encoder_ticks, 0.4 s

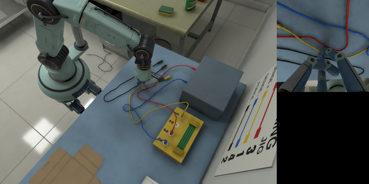R joints -20 11 98 -8 61 143, 448 142 22, -3 -5 -100, -49 -87 5, 10, tips 0 28 102, 5 0 147, -7 -1 146. Torso joints 55. Base. Camera 723 -209 744, -33 37 -87, 81 58 -6
1818,2170,3162,1960,2743,3675,10,0,28,102,5,0,147,-7,-1,146,55,0,0,2048

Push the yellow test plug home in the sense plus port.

1818,2171,3160,1960,2745,3674,21,0,28,101,12,7,147,-14,8,146,55,0,0,2048
